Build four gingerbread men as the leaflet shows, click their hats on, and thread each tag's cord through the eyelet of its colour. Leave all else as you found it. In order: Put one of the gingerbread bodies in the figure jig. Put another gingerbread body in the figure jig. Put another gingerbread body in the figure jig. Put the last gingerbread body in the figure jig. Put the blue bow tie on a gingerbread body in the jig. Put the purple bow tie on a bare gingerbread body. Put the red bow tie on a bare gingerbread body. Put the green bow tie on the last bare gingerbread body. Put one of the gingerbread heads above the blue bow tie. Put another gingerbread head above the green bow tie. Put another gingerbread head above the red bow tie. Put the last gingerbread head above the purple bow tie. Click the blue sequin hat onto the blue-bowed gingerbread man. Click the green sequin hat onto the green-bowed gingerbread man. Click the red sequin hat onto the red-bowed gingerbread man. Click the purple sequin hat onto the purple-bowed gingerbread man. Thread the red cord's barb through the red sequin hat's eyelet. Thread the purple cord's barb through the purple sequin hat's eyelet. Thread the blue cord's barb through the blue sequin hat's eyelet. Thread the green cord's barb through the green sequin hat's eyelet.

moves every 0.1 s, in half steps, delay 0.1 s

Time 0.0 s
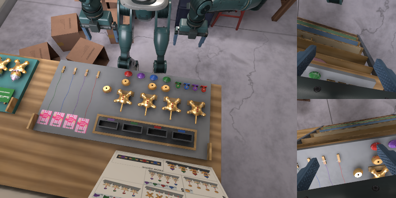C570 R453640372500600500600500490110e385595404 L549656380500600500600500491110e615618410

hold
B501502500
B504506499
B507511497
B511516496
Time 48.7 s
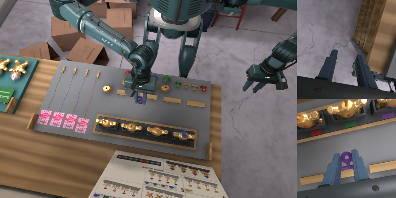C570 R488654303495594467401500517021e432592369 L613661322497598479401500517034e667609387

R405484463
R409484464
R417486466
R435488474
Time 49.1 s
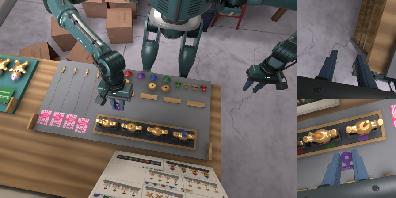C570 R469651296495594467401500517021e426593373 L613661322497598479401500517034e667609387

R453492482
R476496490
hold
R500500500
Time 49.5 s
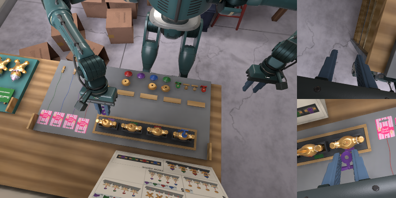C570 R458649291494594467401500517021e424594375 L613661322497598479401500516034e667609387

hold
R499500497 L496500500500500500508
R497502481497502501500 L475504502497500501500
R497506468496502500500 L449508506496500500500
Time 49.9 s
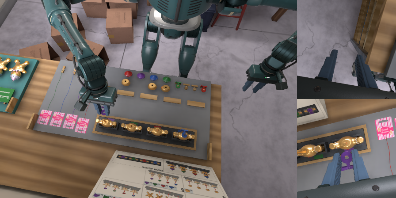C570 R458649291494594467401500517021e424594375 L613661322497598479401500516038e667608387

R496508470497502501500e515502485 L423512510493500501500
R497510481e511498490 L407516514492500503500e473478438
R499510493497500501500 L398518514490500502500
R499510497 L395516515490500502500
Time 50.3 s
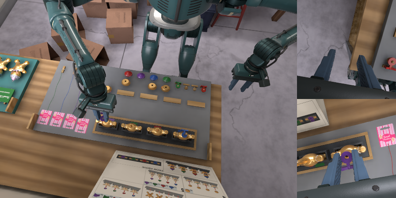C570 R457651286493593465402499518021e427594372 L598664324496597475401500516042e664605377

R498512499 L399516517492500503500
R500514500 L408514514492500503500
R500522500 L427512512492500503500
R500530500 L448508508495500502500e453492453
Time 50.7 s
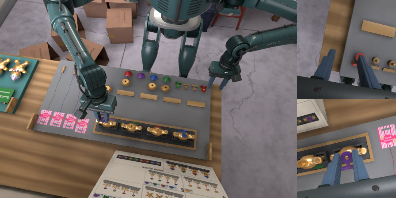C570 R457654285493593464402499518021e427596371 L574667328495595468401500516042e648602354

R500534500 L474504504
R500530500
R500516500 L500500500
hold
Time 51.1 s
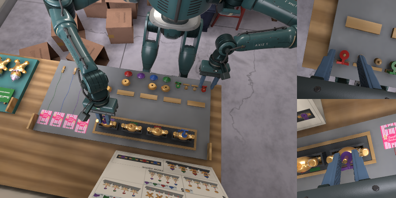C570 R457661285493593464402499518021e427599371 L569668329495594466401500516042e645601351

hold
R500500500
R500500500500500500513 L500504500500500500490
L501516498
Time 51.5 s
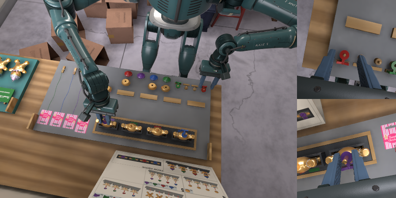C570 R457661285493593464402499518021e427599371 L569668329494594467401500516042e645601351

L503530499
L503532499
L503526499
L500522500
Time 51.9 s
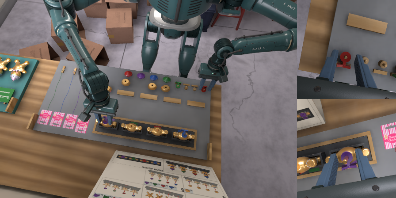C570 R457661285493593464402499518034e427599371 L569674329495594467401500516032e645604351

R500496500 L499522502500502500468
R500478500
R501456503 L500504500
R510444513
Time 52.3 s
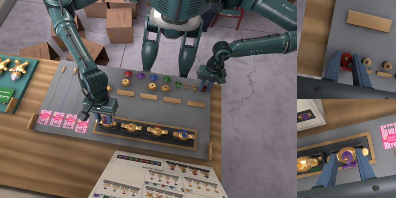C570 R457658285493593464402499518034e427598371 L569677329494594467401500517021e644606350

R521444527e497464512
R538474547503500499500
R552506566
R557522573
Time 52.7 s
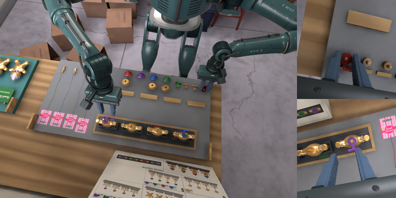C570 R464649293493593465402500518034e426592374 L569677329494594466401500517021e644606350

R558522576 L502500501
R558522576 L501486498
R559522574e502492501 L501470498
R559522574503498499500e506490496 L497452497
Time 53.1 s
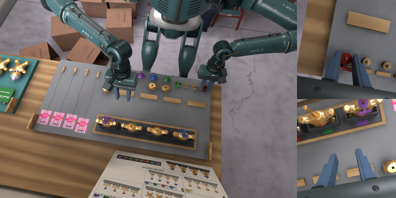C570 R477654310493593465402500518034e423592377 L569675328494594467401500517021e645605350

R558520576 L491442492
R558522576 L465448471
R559522574 L437460448
R553520567503500499500 L423470436500498500500e419472447
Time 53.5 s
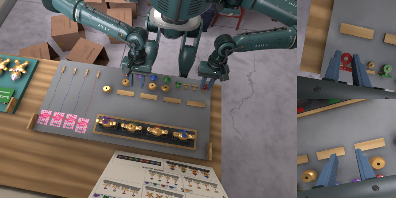C570 R490659326494593465401500517034e426591374 L564664324494594467401500517021e642600349

R547518562 L419474431
R537514549 L419474431
R527510534 L420476434
R512506516 L418478433
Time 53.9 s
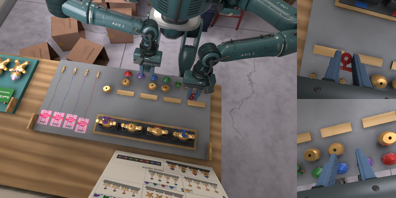C570 R500662338494594466402500517034e431591369 L546658310495594467401500516021e624595338

R505502504 L419478431
R500500500 L419476431
L421478432498500499500
L423478436e410496491
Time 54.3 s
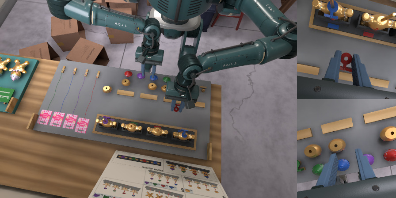C570 R501663340494594466402500517034e433592368 L528652295495594467401500516021e605594333

L430480441e414498497
L447484452e432502501
L463490466
L482494481
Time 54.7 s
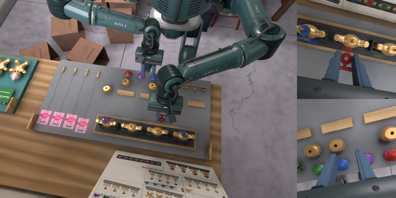C570 R501663340494594466402500517034e433592368 L514648284495594467401500516021e586594332

hold
hold
hold
L497502481502502501500
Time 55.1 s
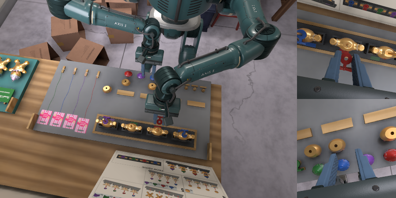C570 R501663340494594466401500517034e432591368 L512648282495594466401500516021e583595332

L495504467
L495506472502502501500
L496506483499502502500
L497508492
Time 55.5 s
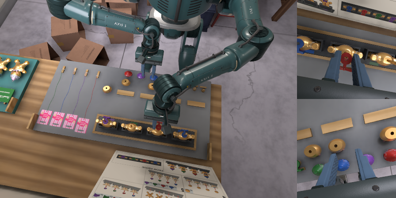C570 R501663340494594466402500517034e432591368 L511649277493594467402499518021e580597332

L499512497
L500514500
L500514500
L500520500
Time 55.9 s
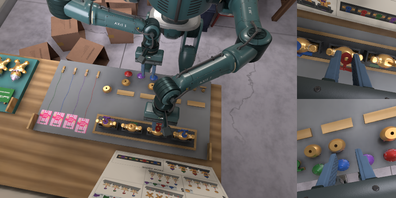C570 R501663340494594466401500517034e432591368 L511651276493594467402499518021e580598332

L500530500
L500534500
L500530500
L500516500
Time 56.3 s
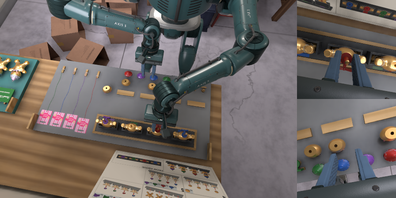C570 R501663340494594466401500517034e432591368 L511658276493594467402499518021e580601331

hold
hold
L500500500500500500513
hold
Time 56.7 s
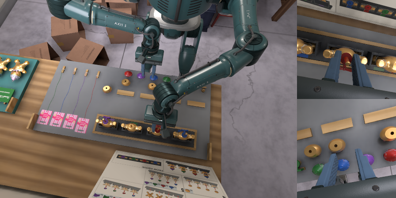C570 R501663340494594466401500517034e432591368 L511659276493594467402499518021e580603331

hold
hold
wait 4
L500496500
L498478499
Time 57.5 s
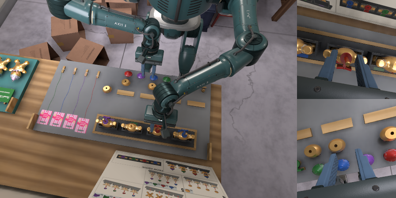C570 R501663340494594466401500517034e432591368 L511659276493594467402499518034e580603331

L502456501
L516442509e519462502
R504500500500500500508 L535442515e543458501
R521504496 L560470527e574472500
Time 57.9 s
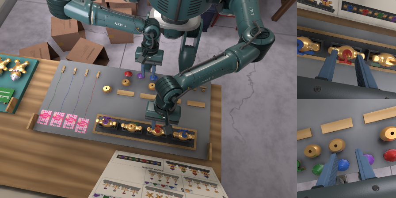C570 R501663340494594466401500517034e432592368 L513649278493594467402499518034e581598332

R543510493 L579500539
R563514491e563498460 L590514544500500500500
R577514488e578500456 L590514544
R587516486 L590516544500498500500
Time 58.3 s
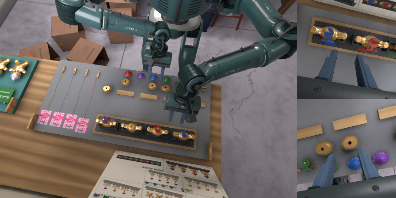C570 R512665338494594466401500517042e441592362 L531648286493594466402499518034e601594332

R589518487 L590518544
R584518489 L590516544499500497500
R575514489 L590514544e588502539
R559510491 L590514544500498500500e587506545
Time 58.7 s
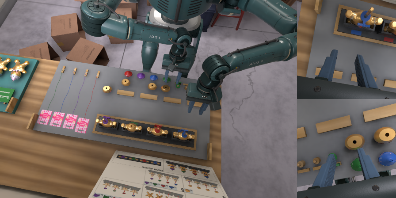C570 R531669335494594466402500517042e460595353 L550652295493593465402500518034e622595337

R542508494 L590516544e586508553
R521504496 L589518546500500500500
L587514545
L588512543
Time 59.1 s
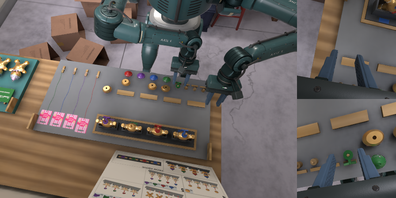C570 R538670333494594466402500517042e470597351 L570655305493593464401499517034e642597349

L588514543499498497500
L583514541
L573514537
L557510529
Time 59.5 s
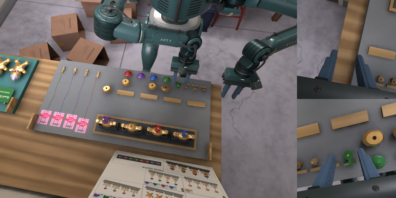C570 R538670333494594466401500517042e469597351 L591658315494593463401500516034e660604370

L541506520
L522504510
hold
L500500500
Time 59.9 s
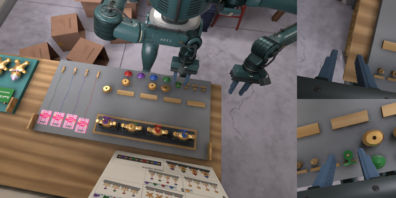C570 R538670333494594466401500517042e469597351 L597660318494593463401500516034e664606377

hold
R500504500500500500490
R499516502
R499528502
R501528503500498500500
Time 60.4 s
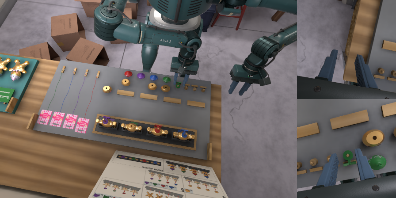C570 R538672333494594466402500517032e469598351 L596659318494593463401500516034e664606377

R501526503
R500524500
R500520500
R500512500
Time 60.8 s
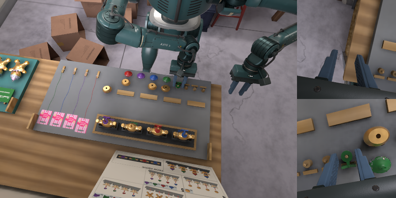C570 R538678334494594466401500516032e470601350 L596659318494593463401500516034e664606377

hold
hold
R500500500500500500468
hold
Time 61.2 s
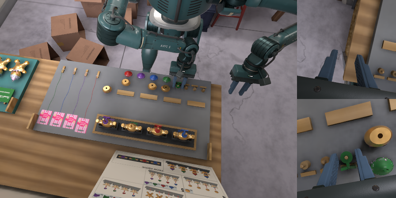C570 R538679334494594466401500516031e470602350 L596659318494593463401500516034e664606377

hold
hold
R500496500
R500484500
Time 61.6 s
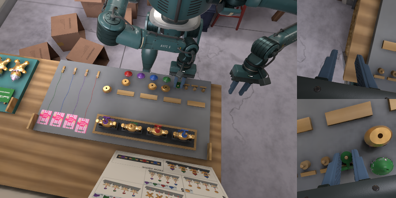C570 R538679334494594466401500516021e470602350 L596659318494593463401500516034e664606377

R498470499
R498456499
R492444492
R469448471
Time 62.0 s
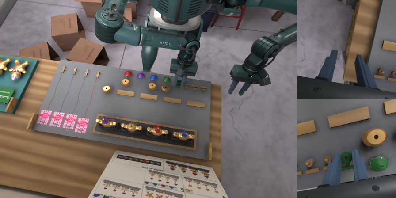C570 R538673334494594466401500516021e469599351 L596659318494593463401500516034e664606377

R444458449e445472515
R432468437
R425472432
R425476432
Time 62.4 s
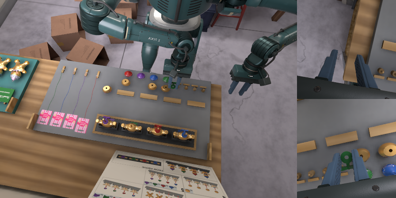C570 R527663324494594466401500516021e458593354 L596659318494593463401500516034e664606377

R424474429
R424474429
R425476432
R425476432e469496517
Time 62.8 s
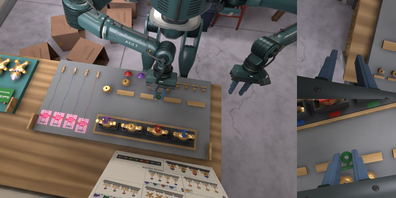C570 R510657309494594466401500516021e446593359 L596659318494593463401500516034e664606377

R426476430e476496514
R429476434e483500510
R436478441e488500508
R448484453
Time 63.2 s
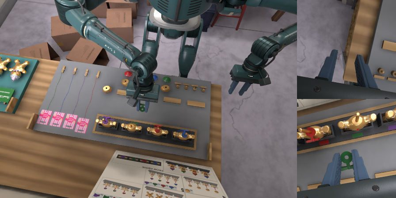C570 R492652293495594467401500516021e440593362 L596659318494593463401500516034e664606377

R464488467
R481494483
hold
hold
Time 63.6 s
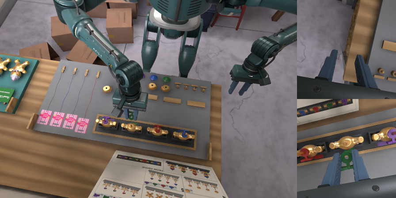C570 R485649287494594467401500516021e440593363 L596659318494593463401500516034e664606377

hold
R499502482 L477502503500500500532
R496504465 L451506507
R497508468500502500500 L428508510
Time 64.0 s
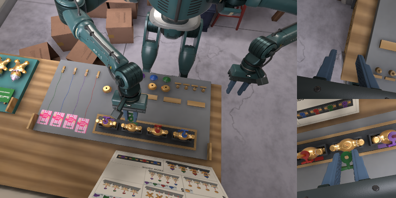C570 R485650284494594466401500516021e440594362 L593660318494593463401500516042e663605375

R498510479 L413508514e453474423
R498510490497500501500 L406508515499500502500e437474415
R499510497 L402508514
R500510500 L399512517
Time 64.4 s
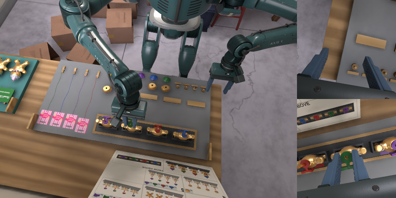C570 R484652280494594466401500517021e443596360 L571662322494593463401500516066e647600354

R500516500 L400512515
R500522500 L400508515
R500530500 L400510515
R499534502 L400510515e391496450
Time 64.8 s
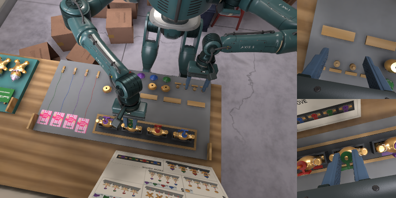C570 R484657280494594466401500517021e443598359 L549664325495593463401500516066e625599338

R499530502 L401510516
R500518500 L408508516
L417508514
L435506509499502502500
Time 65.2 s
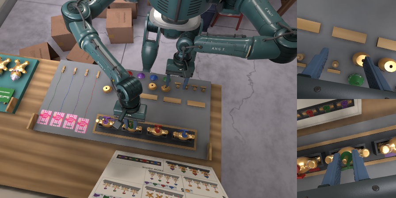C570 R484661280494594466401500517021e443600359 L531666329495593464401501516066e607599332

L456504507
L478502506
L493502501
hold
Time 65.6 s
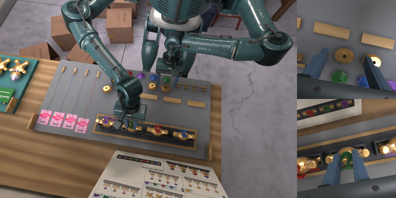C570 R484661280494594466401500517021e443600359 L522667330494593463401500516066e596601331

hold
R500500500500500500513 L502518501500498500490
L504534502
L504536502
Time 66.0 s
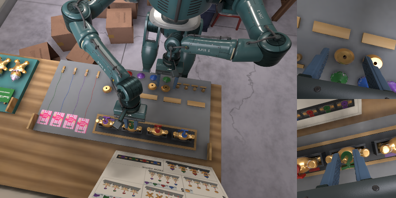C570 R484661280494594466401500517029e443600359 L523670330494593463401500515060e596602330

L502530501
L500526500
R500496500 L500524500499500502460
R500478500 L502514501499500502460
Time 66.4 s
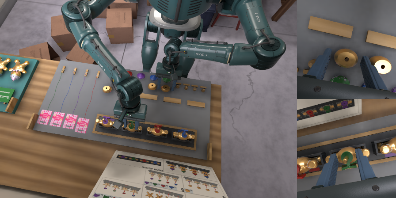C570 R484661280494594466401500517034e443600359 L523676330494593463401500515051e595606330

R500456504500500500532 L502504501500500500460
R496446518e488466512 L500500500500500500490
R492452538 L500500500500500500490
R488484562 L500500500500500500490
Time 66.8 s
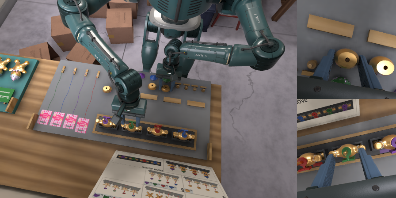C570 R484651283494594465401500517050e442596361 L523677330494593463401499515044e596607330

R483518582500500500500
R480534590
R482536590498500499500e445504546 L500498500
R483536593e449504547 L500486500
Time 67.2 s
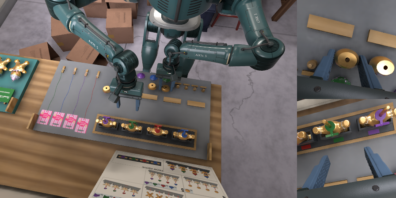C570 R480655301494593465401500517066e430594369 L523677330494593463401499515044e596607330

R483536593e454510545 L498472499
R484536591500500500500e456514546 L499458497
R482536590e460516546 L503448493
R484532585e463516545 L512446468
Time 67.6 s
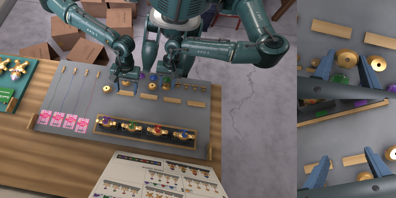C570 R477663321494593463401500517066e419596380 L523670330494593463401499515044e596604330

R487530575500500500500e475514537 L519450441
R489524559 L527456420501500498500
R492516542 L530462413
R497508523 L531466411
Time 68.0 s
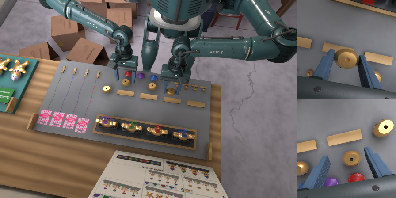C570 R474668336494593463401500517066e413599389 L528659316494593463401500516044e603598332

R499502506 L531466409
L533464410e521486507
L532466412e511486505
L527468418
